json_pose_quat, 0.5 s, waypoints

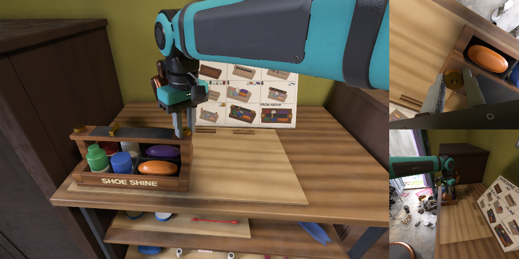R 479 553 962, 0 0 -100, -85 52 0, 27. Camera 98 366 1245, 77 32 -55, 38 -92 -1
{"arm": {"position": [0.479, 0.553, 0.962], "rotation": [0.002, 0.490, -0.872, 0.000], "gripper": 0.027}}

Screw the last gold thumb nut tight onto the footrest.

{"arm": {"position": [0.479, 0.554, 0.963], "rotation": [-0.002, -0.099, -0.995, -0.001], "gripper": 0.001}}
